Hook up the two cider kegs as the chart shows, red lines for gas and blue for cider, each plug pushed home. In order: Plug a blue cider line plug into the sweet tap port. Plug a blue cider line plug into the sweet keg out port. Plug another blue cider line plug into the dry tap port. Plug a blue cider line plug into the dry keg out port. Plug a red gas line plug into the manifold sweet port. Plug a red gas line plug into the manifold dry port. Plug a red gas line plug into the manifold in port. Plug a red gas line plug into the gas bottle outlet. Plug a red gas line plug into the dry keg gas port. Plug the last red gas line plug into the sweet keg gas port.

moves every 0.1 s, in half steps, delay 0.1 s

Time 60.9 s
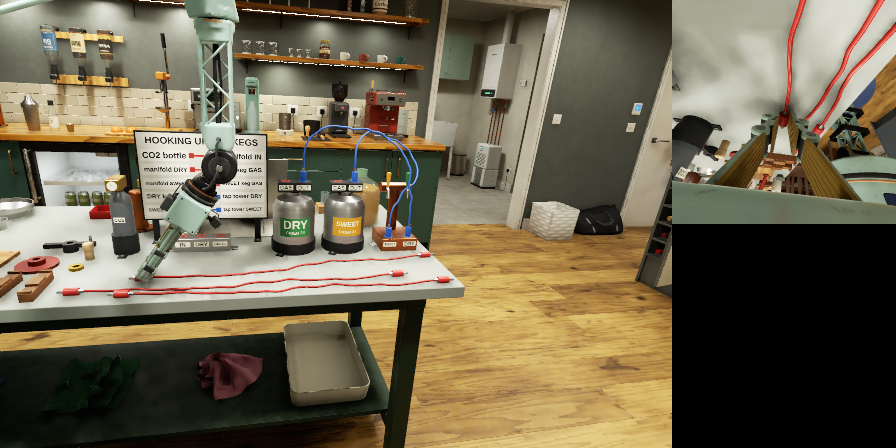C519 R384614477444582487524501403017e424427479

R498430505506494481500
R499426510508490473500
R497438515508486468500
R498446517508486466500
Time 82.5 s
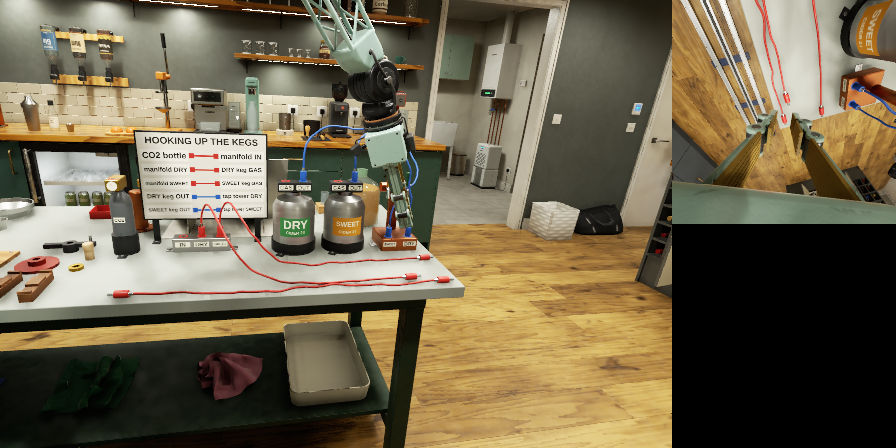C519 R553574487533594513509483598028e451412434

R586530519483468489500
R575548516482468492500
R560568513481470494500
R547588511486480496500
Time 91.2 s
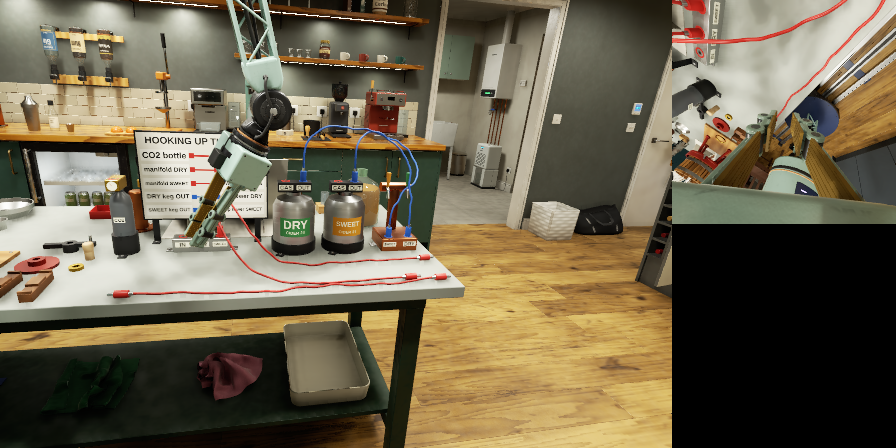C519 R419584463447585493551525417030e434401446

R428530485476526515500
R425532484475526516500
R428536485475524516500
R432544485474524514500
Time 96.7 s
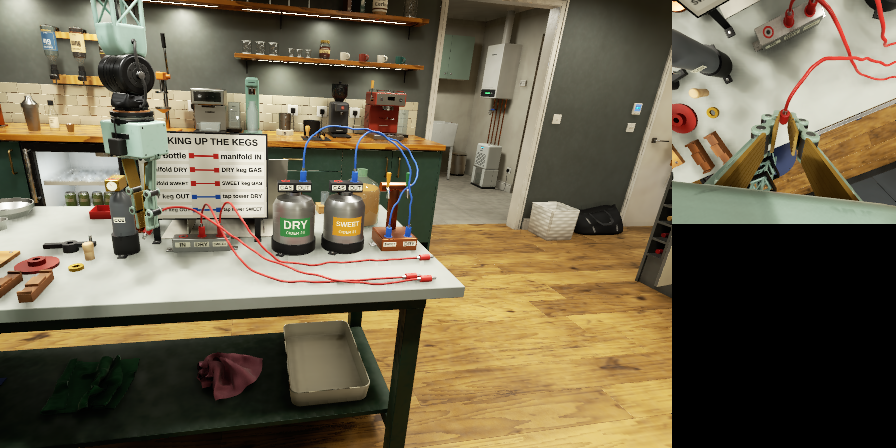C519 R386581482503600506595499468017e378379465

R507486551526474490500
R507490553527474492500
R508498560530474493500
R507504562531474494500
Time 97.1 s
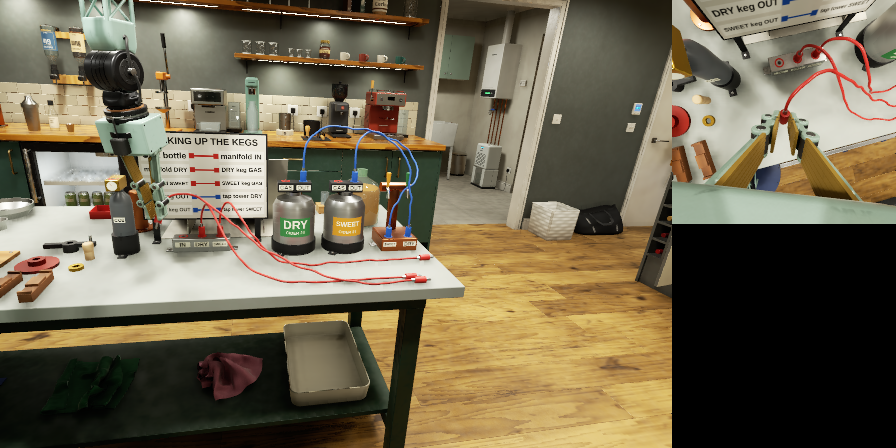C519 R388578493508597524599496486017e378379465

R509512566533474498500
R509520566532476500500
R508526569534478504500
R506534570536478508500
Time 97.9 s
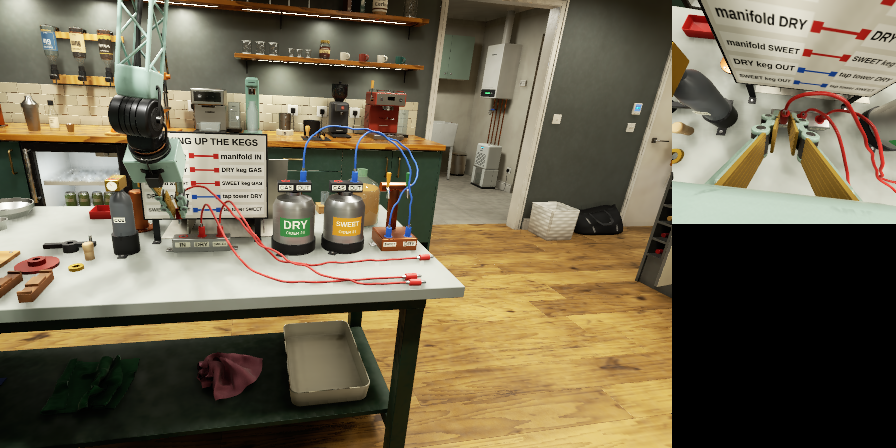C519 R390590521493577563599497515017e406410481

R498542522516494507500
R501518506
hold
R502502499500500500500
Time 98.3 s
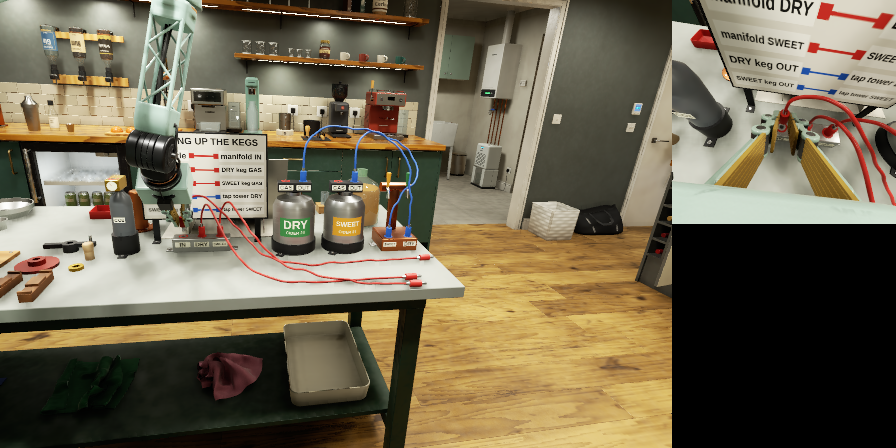C519 R389596525487571570598500518017e413421484

hold
hold
hold
hold
hold
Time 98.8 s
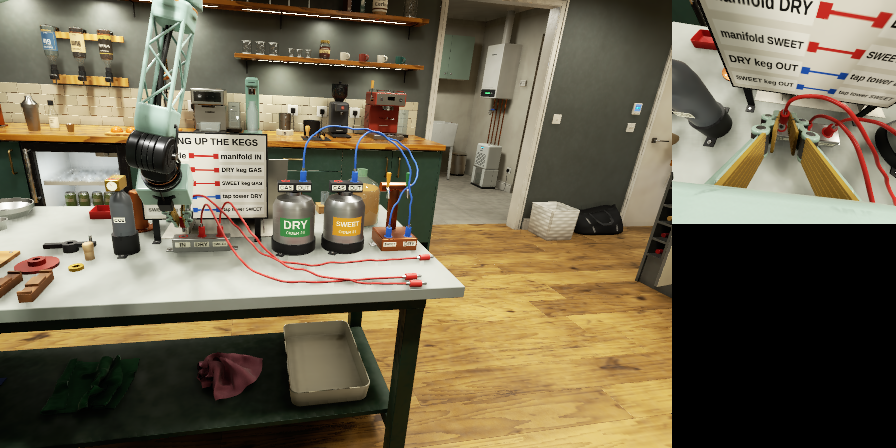C519 R390597525487571570598500518017e413421484

R499510498503500501500
R499518498
R499520498
R499516498503500501500
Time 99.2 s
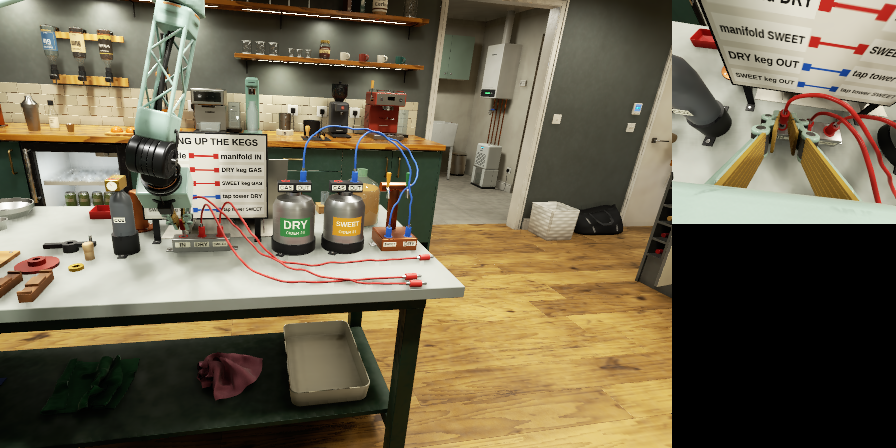C519 R389599524487570570598500519017e415425485

R500514500
R501512502
R500506500
hold
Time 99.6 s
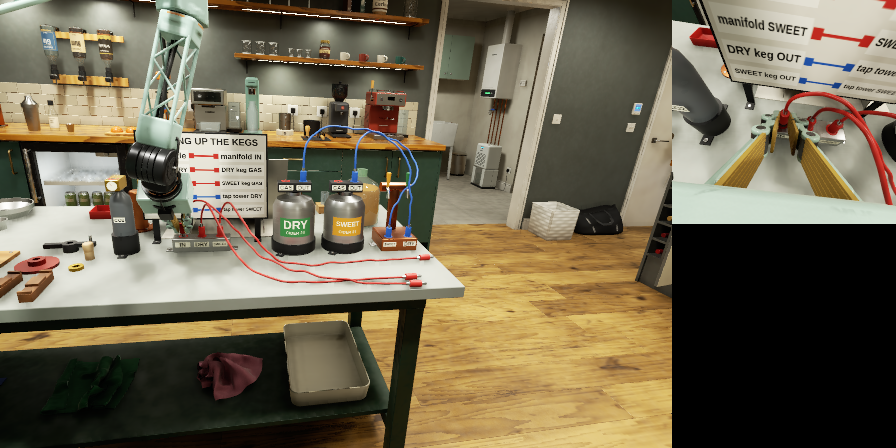C519 R389601524486569571598500519017e417428486

hold
hold
R500508500
R500516500
R500522500
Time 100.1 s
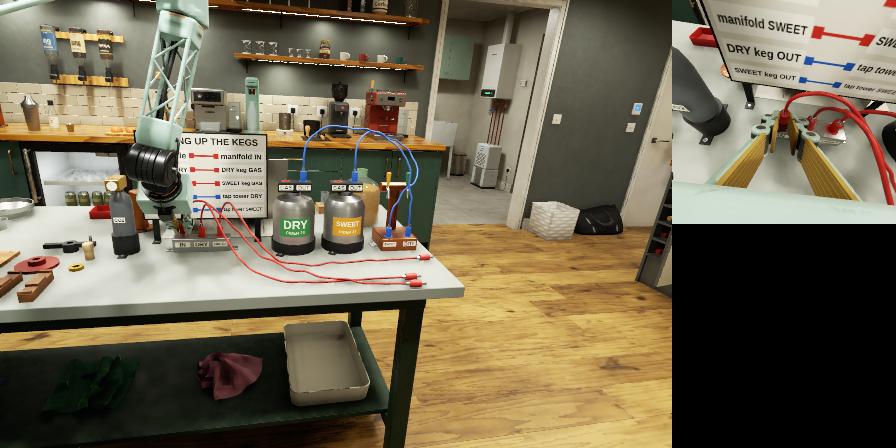C519 R389603524486569571598500518017e417430487

R500522500
R502522499
R501522502
R502518499
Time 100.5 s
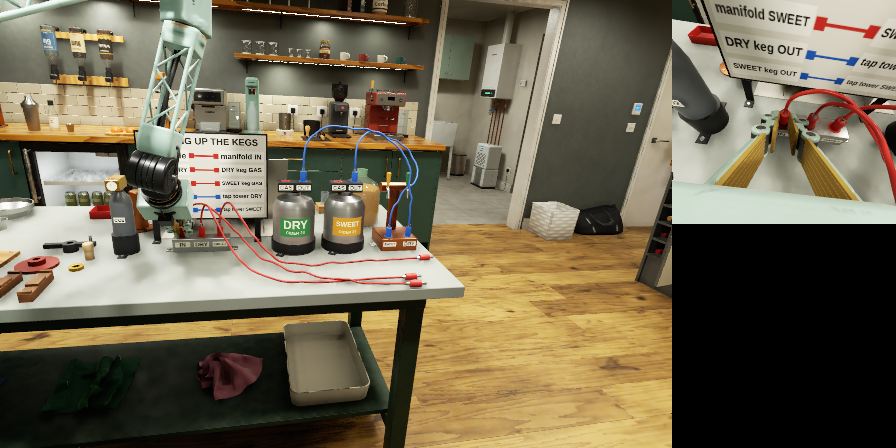C519 R389605524486567573598500519017e419434488

hold
hold
R500508500
R500500500493500499514
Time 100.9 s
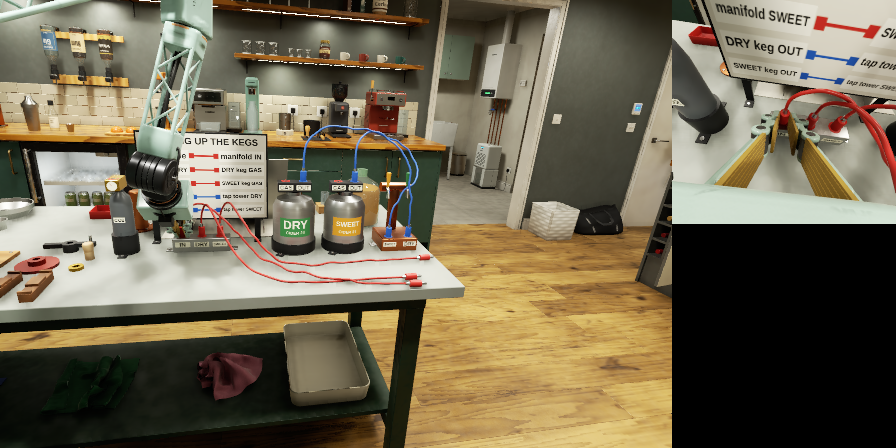C519 R389605524486567573598500519017e419434488

R500498500
hold
hold
R502498499
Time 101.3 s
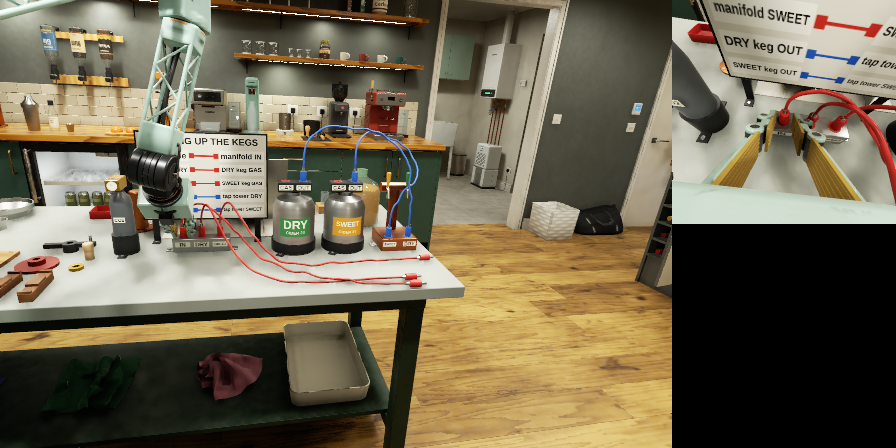C519 R389605524486569571598501519032e417431487

R502492492
R506480483
R521458463501498497500
R540440444500496496500
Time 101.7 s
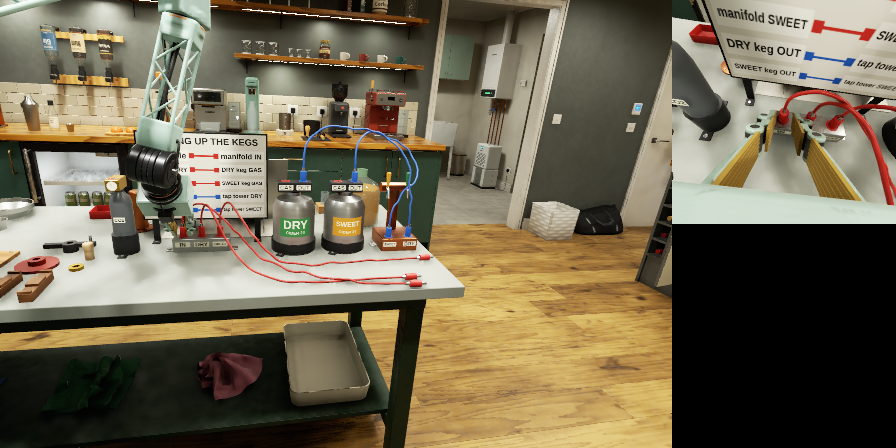C519 R391600521487569571598499519032e419427483

R561434437500494496500
R572440440497494495497
R580446447497492490500
R583446447498490488500
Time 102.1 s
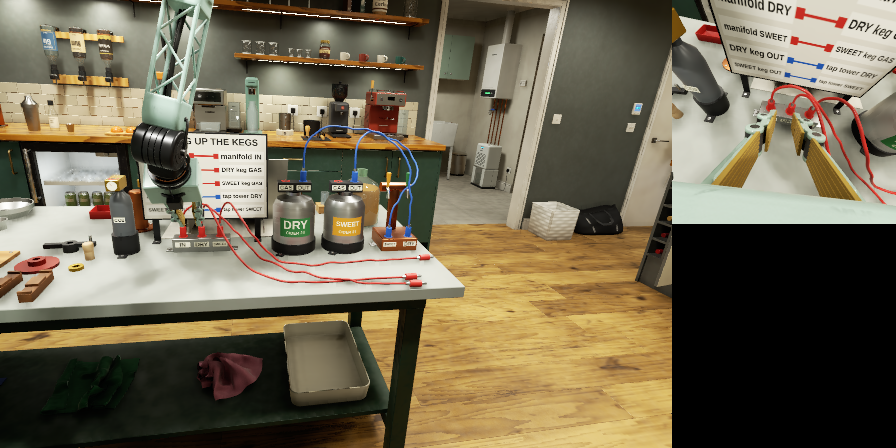C519 R405588508488571570597494523029e429411463

R588448449496488484500
R591450450495486482500
R590452453493486479500
R592454452490484478500
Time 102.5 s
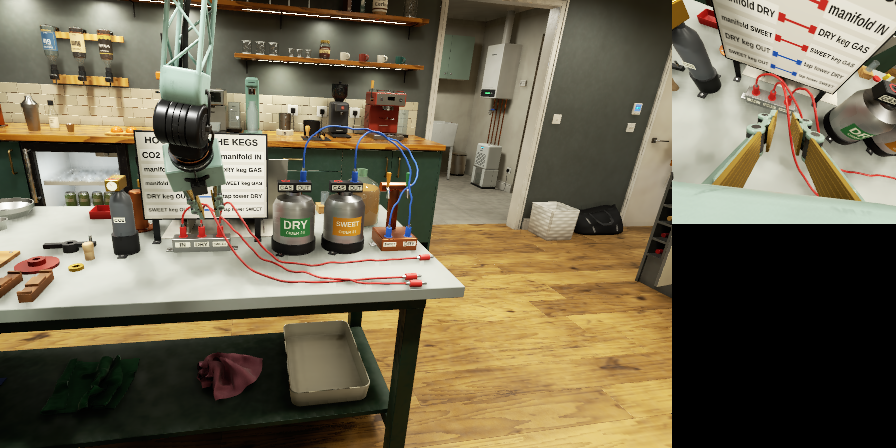C519 R423577498490573567593483532029e433397442

R593454453488484475500
R594456455487482473500
R596460459485482469500
R597466460483480468500
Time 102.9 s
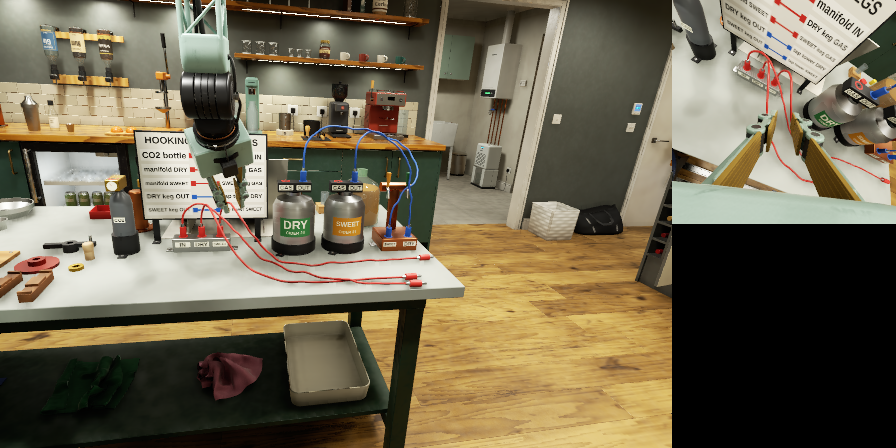C519 R442568488496579561584470546029e429385427

R596470463483480468500
R599474468481482469500
R599480473481482469500
R597484476478482469500
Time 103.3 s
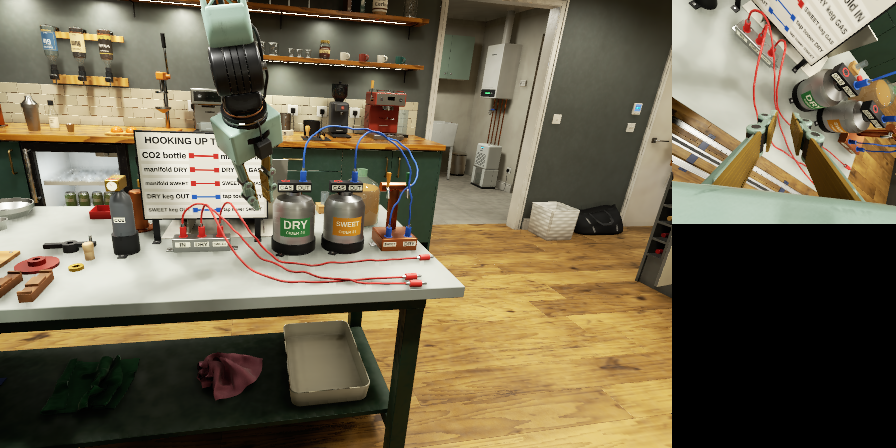C519 R462563481504586551568460561029e426378420

R598490478478482469500
R599496484478482469500
R599504489477482471500
R599510493477482471500
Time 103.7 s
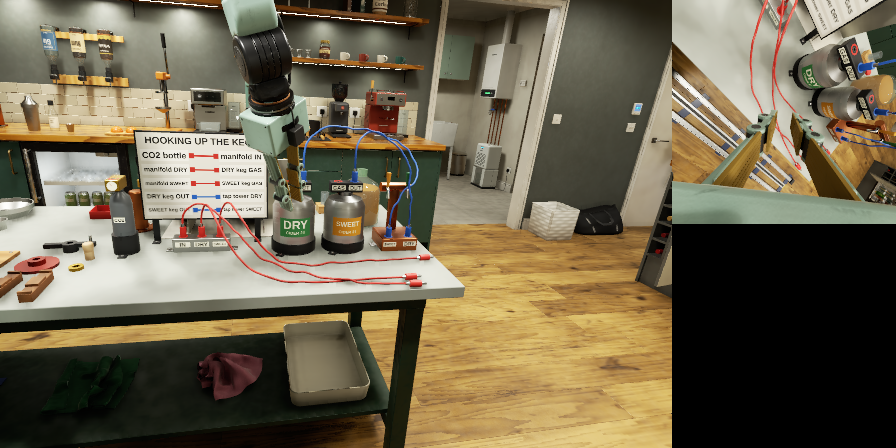C519 R481562477514591540550459576029e426379419

R600514500476482470500
R599520502475482471500
R599526509475482471500
R602530515476482472500
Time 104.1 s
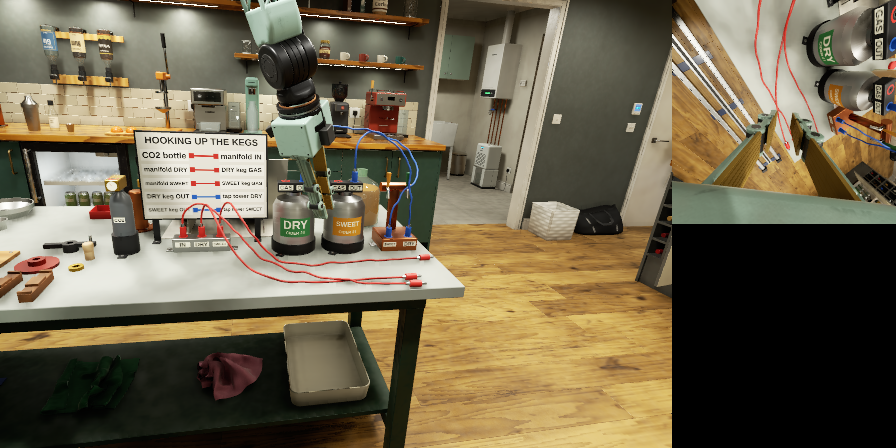C519 R501567476525592529531464588029e431385424

R599536518476482472500
R602536524476482472500
R603538525476482472500
R606542526476482472500
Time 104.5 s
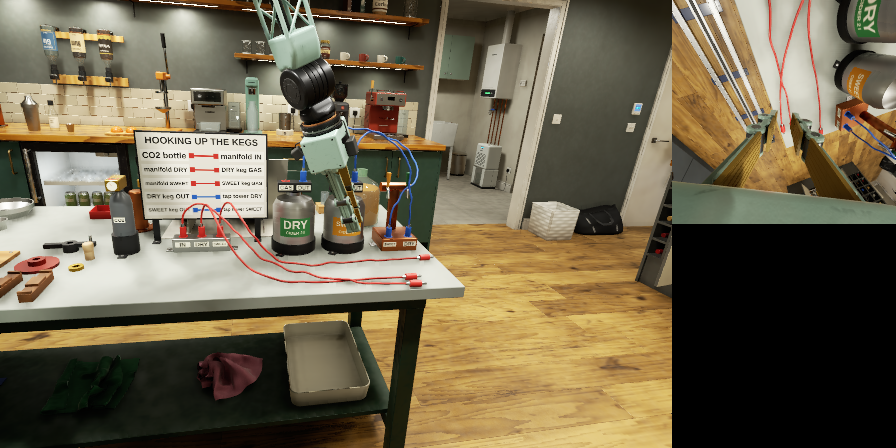C519 R520577478537591518513476596029e439397433

R605550524476482472500
R600556525478482473500
R593564524478484473500
R582572521479486475500
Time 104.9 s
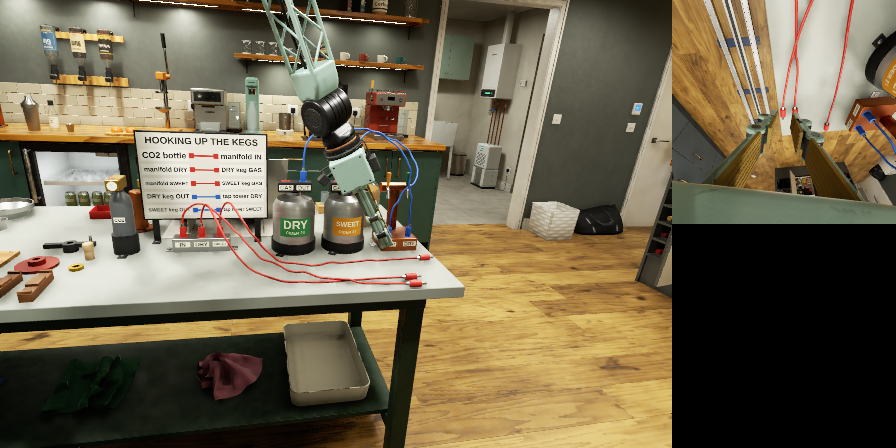C519 R540589482549587510497491600029e448414441

R559574516484488479500
R534566508490492485500
R513540507
R501518506499498494500
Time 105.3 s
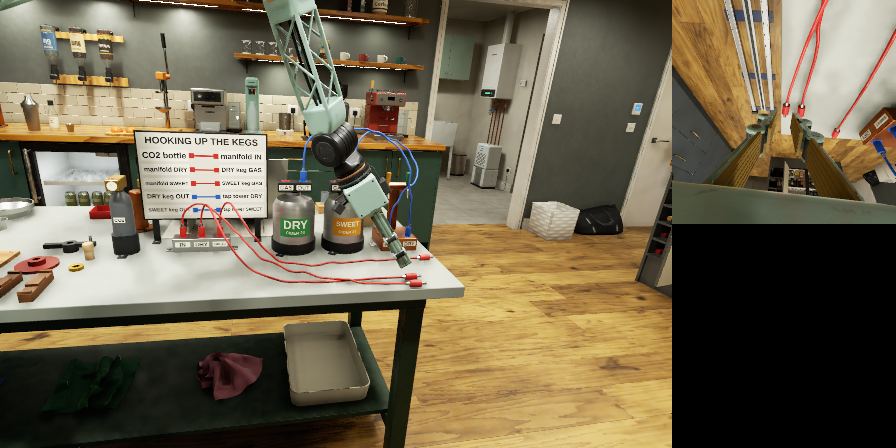C519 R548601483556583505490500600029e453428447

hold
hold
hold
hold
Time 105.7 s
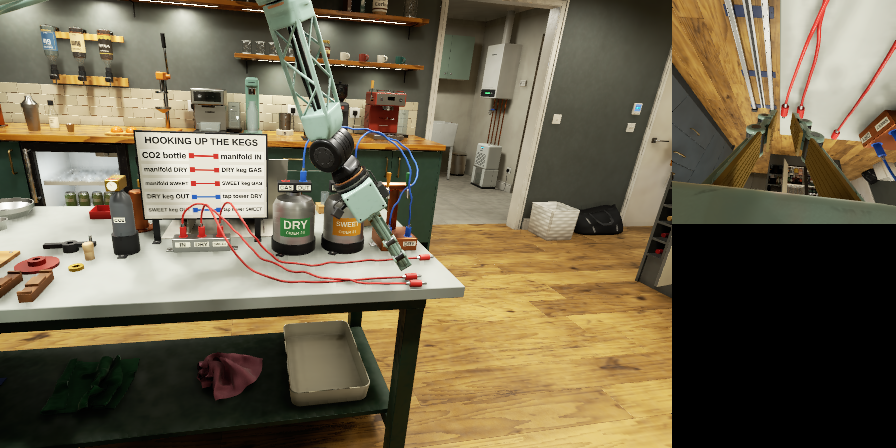C519 R548602484557582506490500599029e453428448

hold
R523532504
R542562506
R547574506
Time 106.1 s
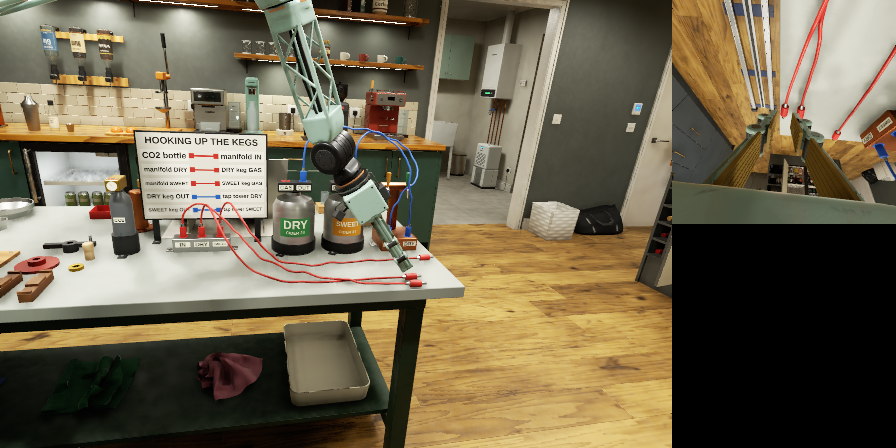C519 R552608484557582505490500599029e456435449

R535550506
R523526504
R517520502
R510508501
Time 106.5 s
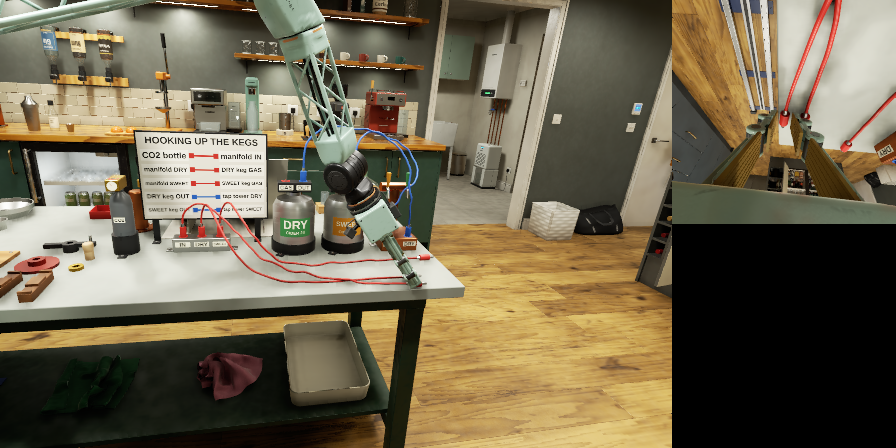C519 R557616485557582505490500599028e460443449

R503504501
hold
R500500500500500500472
hold
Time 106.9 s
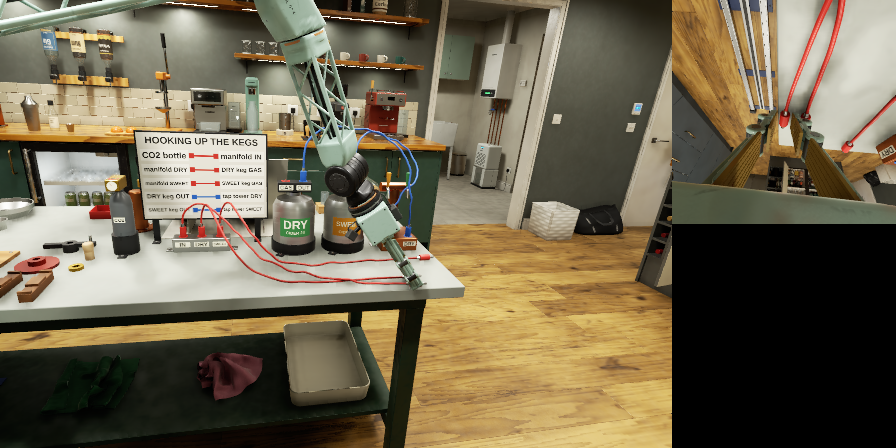C519 R558616485557582506490500599029e460444449

hold
hold
hold
hold
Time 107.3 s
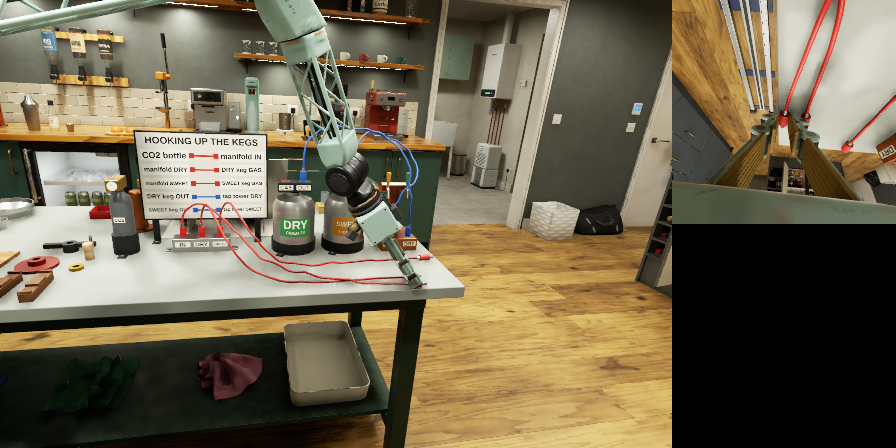C519 R558616485557582506490500599017e460444449

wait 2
R494474501503500501500
R485446502504500503500
R456424504507502508500
R430424506508504514500
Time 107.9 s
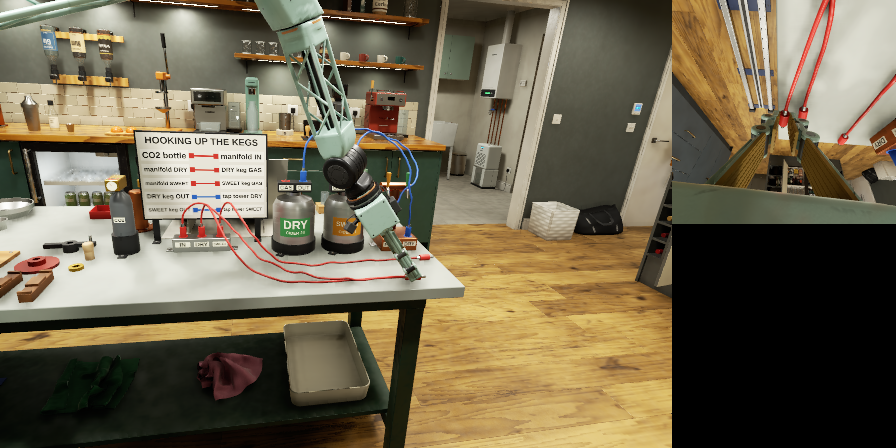C519 R554607486556583508490497599017e457435447

R409432509511504517500
R397440509512504521500
R393452509513506523500
R390456508514506525500
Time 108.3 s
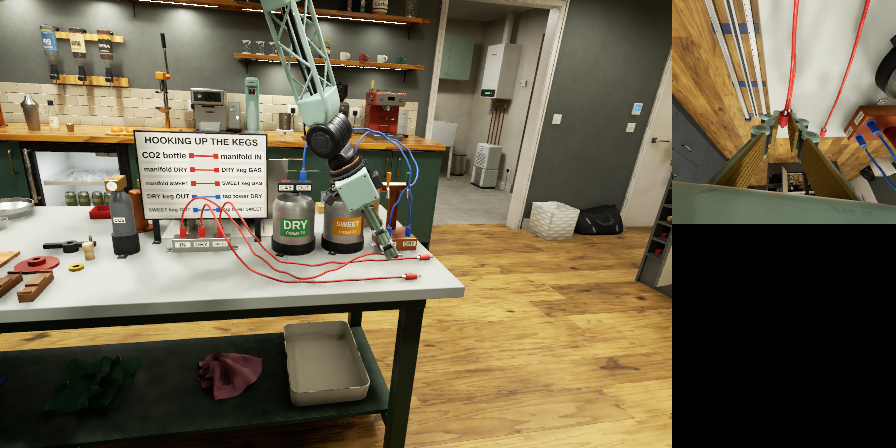C519 R535594488547587514494488599017e448417445

R387462505514506525500
R384464505514506526500
R381466504515506528500
R379470505515506528500
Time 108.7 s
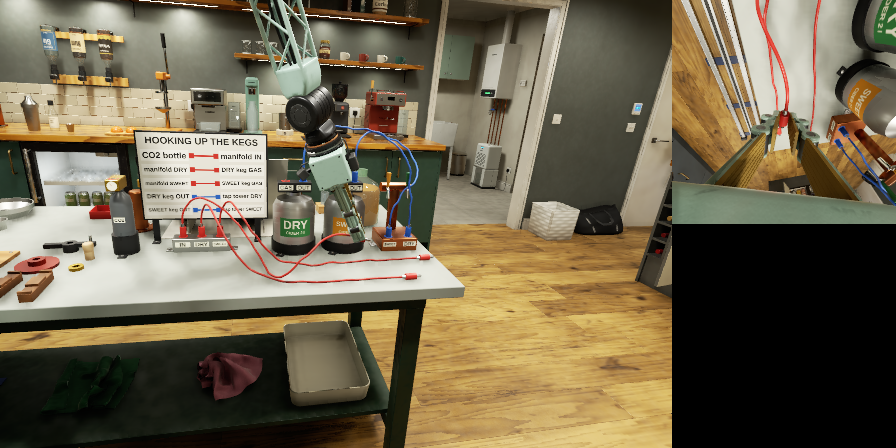C519 R513584491535592520502478598017e438403442

R381470508515508528500
R373478502514508529500
R387466510515508528500
R387472510517506527500
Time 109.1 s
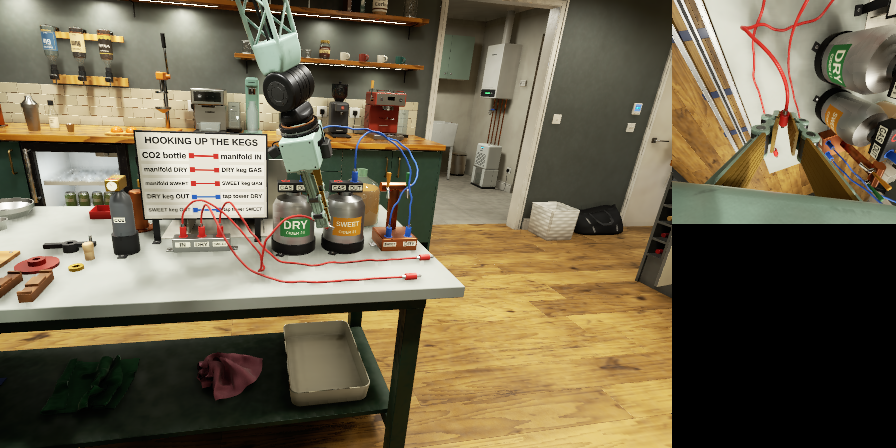C519 R491576493522594528511469595017e429391439

R374476508516510532500
R389466513516510530500
R382468510513508532500
R386468513514508533500
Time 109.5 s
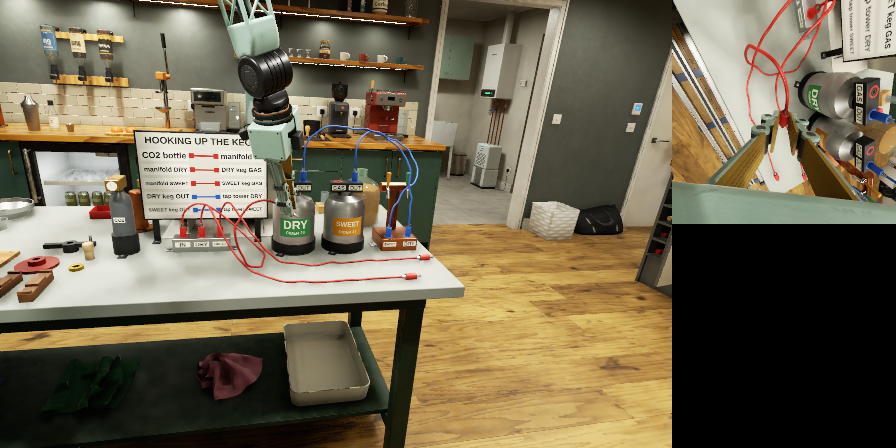C519 R467570495507593536526464590017e422383435

R384468514514506533500
R387468514513506532500
R386466513513508532500
R386466513512508534500
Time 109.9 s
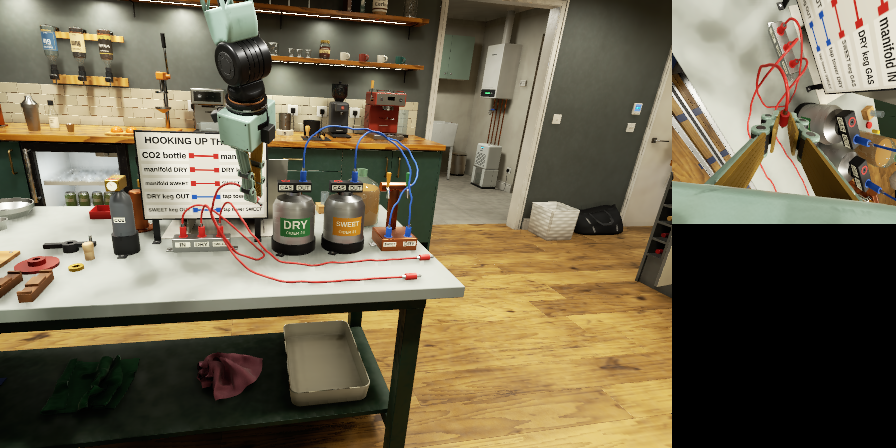C519 R444563497492590543538463584017e415377433

R386466513512506534500
R387468514510504535500
R387468514509504534500
R387466514509504534500
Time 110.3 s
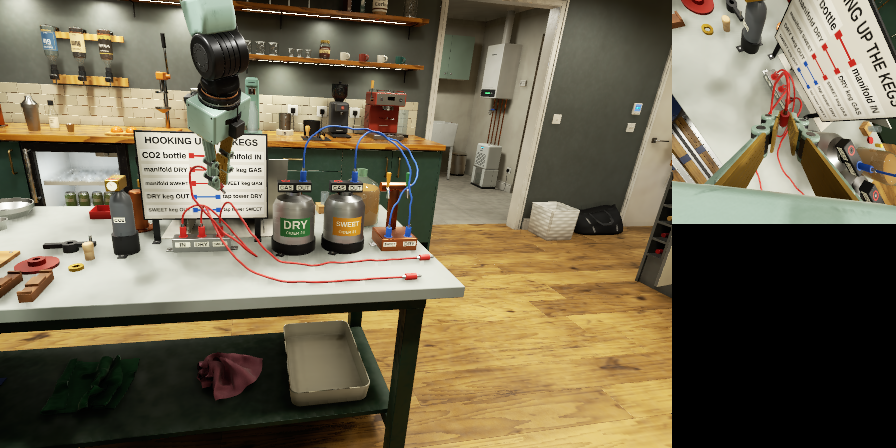C519 R421556500477584550551467580017e410374433

R387466514509504534500
R387468514507504533500
R387470514505502534500
R387470514505500534500
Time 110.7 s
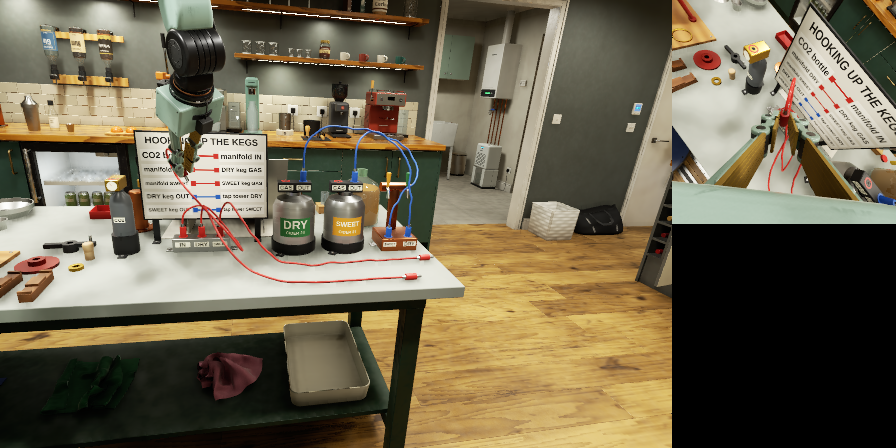C519 R397549502464576554560475576017e405371435

R387474514504498532500
R385476515504498532500
R384480518503496530500
R385488520501494531500
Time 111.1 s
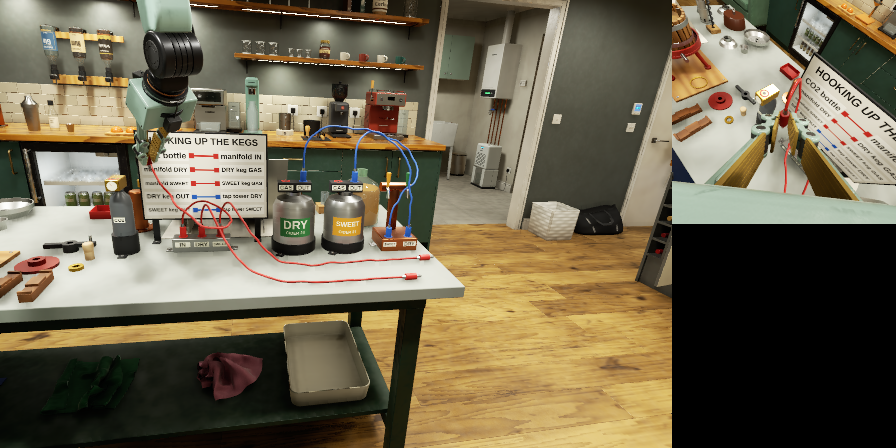C519 R374544505450567555564486576017e400372441

R389506522499494530500
R400524525498494529500
R432532522500496521500
R468530513500500512500
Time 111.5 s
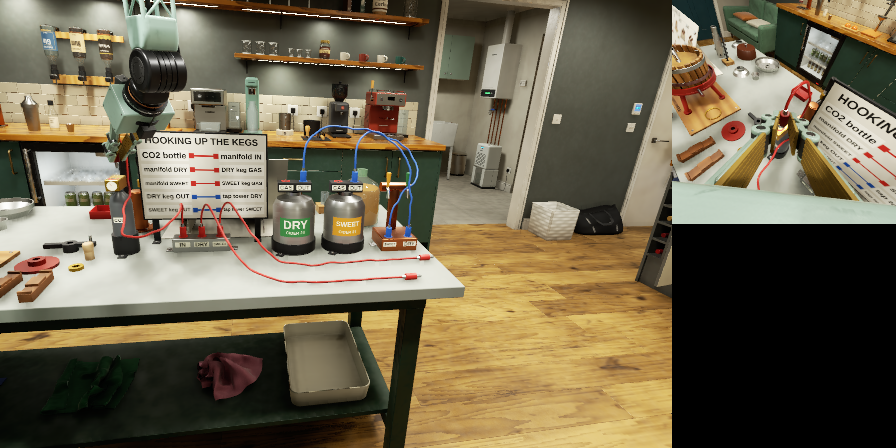C519 R354548510437559551563499578017e398381455

R491518505501502506500
hold
hold
hold
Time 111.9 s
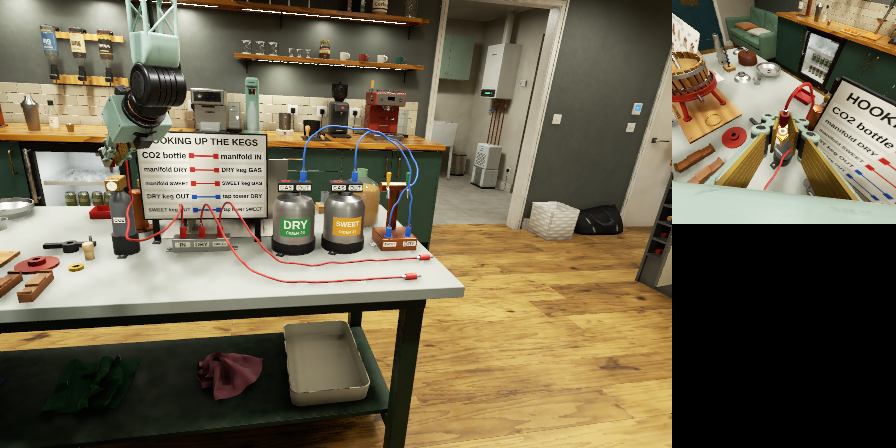C519 R353550510436557552563500577017e401384458

R501502502
hold
hold
hold
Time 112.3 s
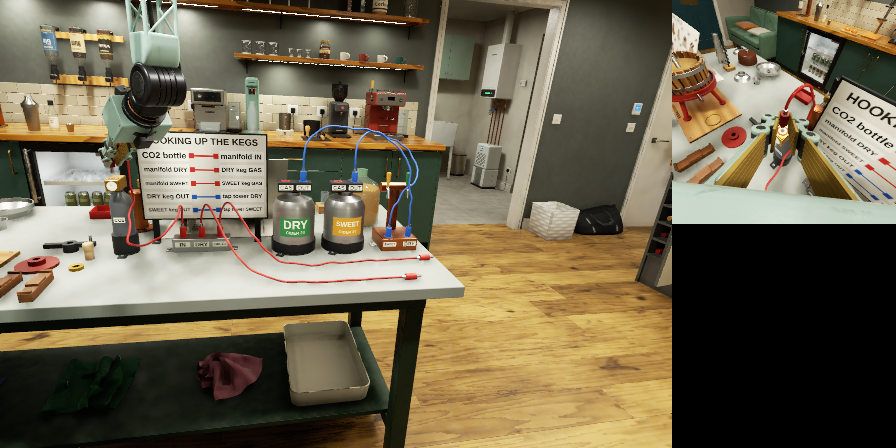C519 R353550511436557552563500577017e401384458

hold
R499510503
R497522504503500501500
R497524504
R500518500
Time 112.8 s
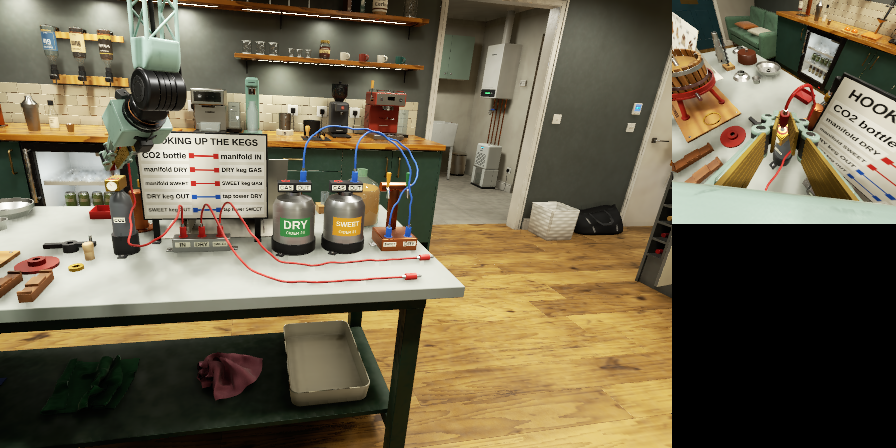C519 R353553511436556553563500578017e403388461

R502512499
R501510502
R500506500
hold
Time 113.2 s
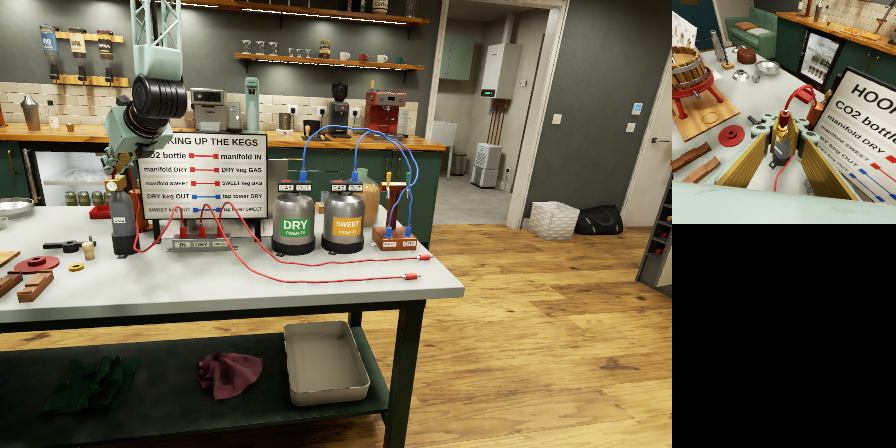C519 R353555511436556553563500577017e404390463

hold
R500508500
R500516500
R500522500
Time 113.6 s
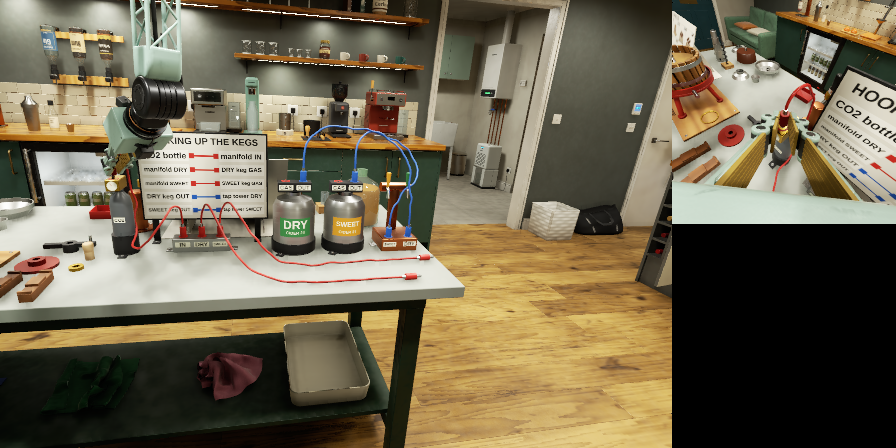C519 R353557511436556553563499577017e405391464

R500522500
R498522501
R498520501
R500516500
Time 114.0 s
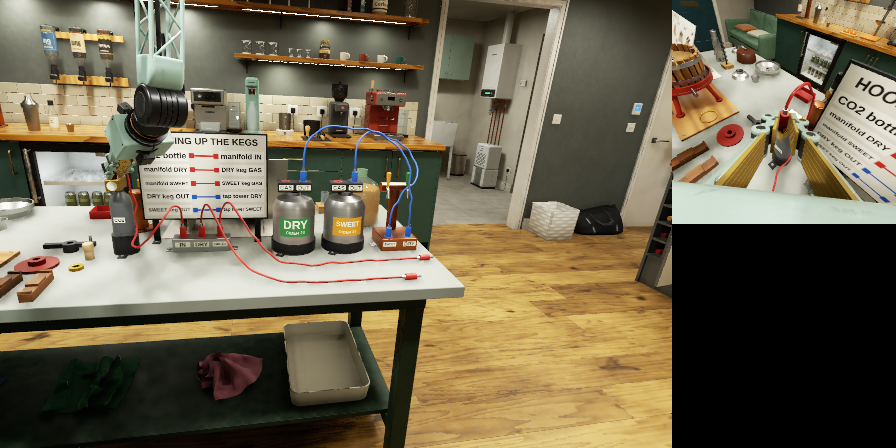C519 R353559511435554554563499577017e407395466

hold
hold
R499508498
R499500498495500496513
R499498498
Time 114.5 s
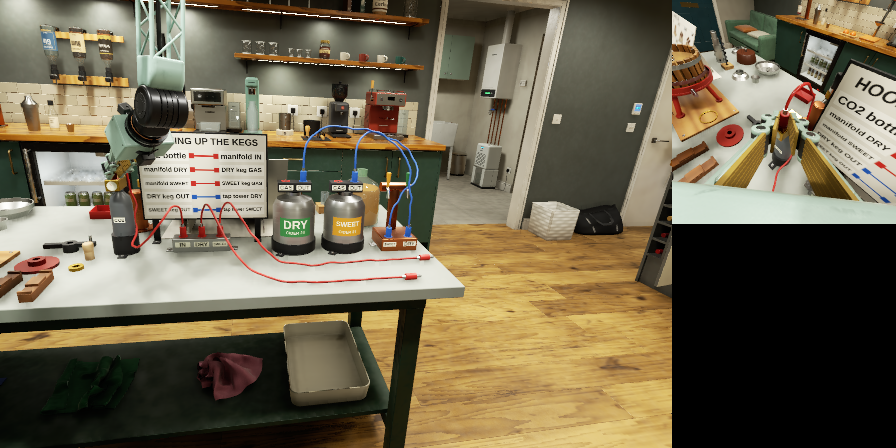C519 R353559511435554553563499577017e407394465

hold
hold
R502498499
R506494494
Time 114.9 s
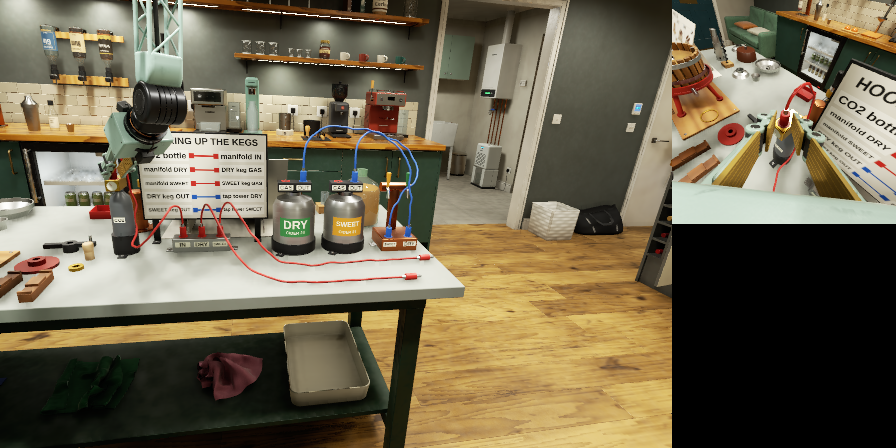C519 R353558511436556553563500577031e406393465

R517488489500498500500
R545476478502498495500
R576470467502498487500
R595476466501498481500
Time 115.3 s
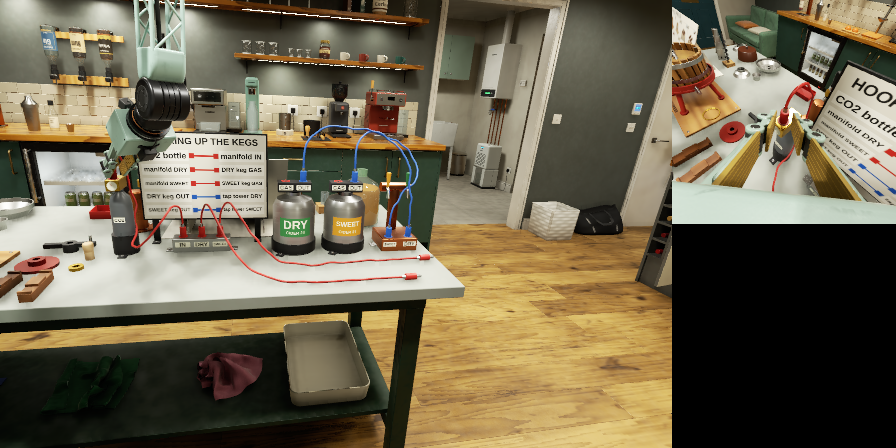C519 R359555508437557553563497578031e408387456

R606492476500496475500
R609506486498494471500
R610510485499494469500
R610514488498494467500
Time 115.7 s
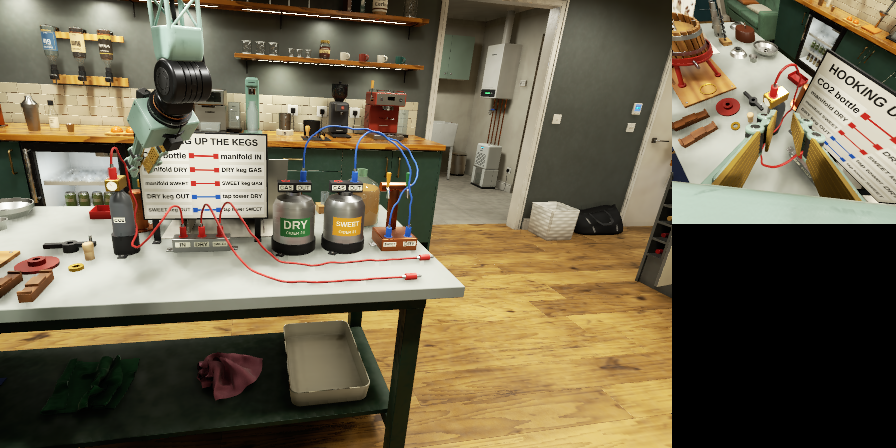C519 R381553503446566552559486580031e411380443

R609518490497492465500
R610520492493492463500
R611522494490492462500
R611522494489490460500
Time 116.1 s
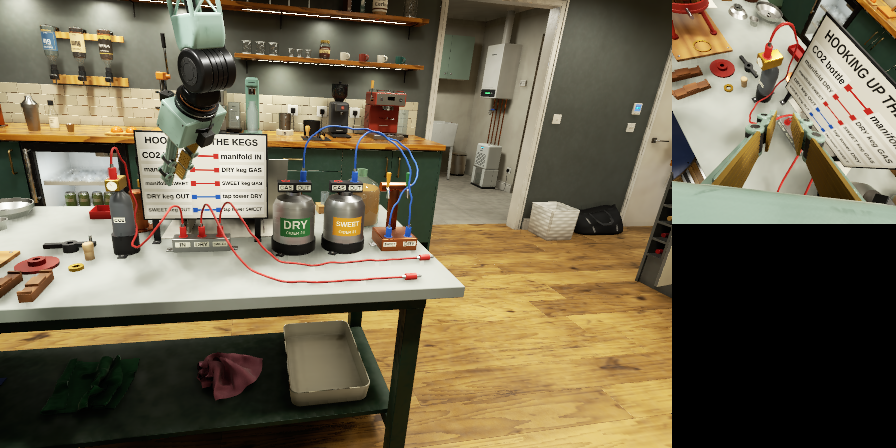C519 R403557500459578547550475583031e412378438

R609524495489490460500
R609524495489490460500
R611522494489490460500
R610524496488490458500
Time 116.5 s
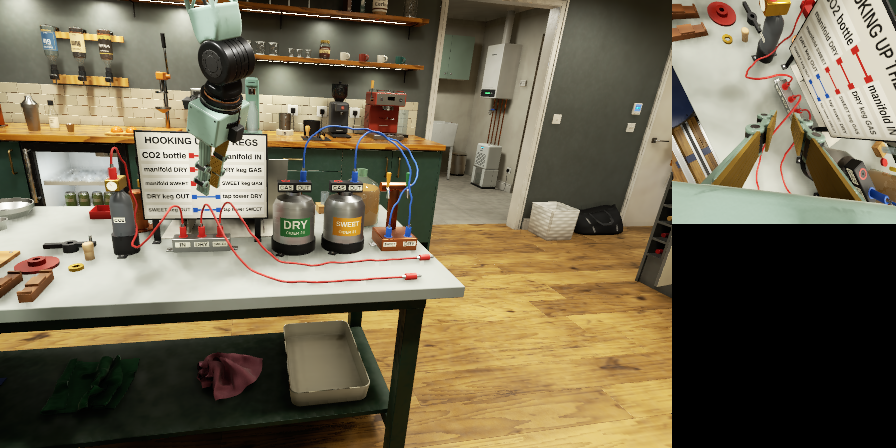C519 R426562499476588540535470588031e413377437

R609526495487490459500
R609524495487490459500
R609524495488490461500
R609524495488490461500
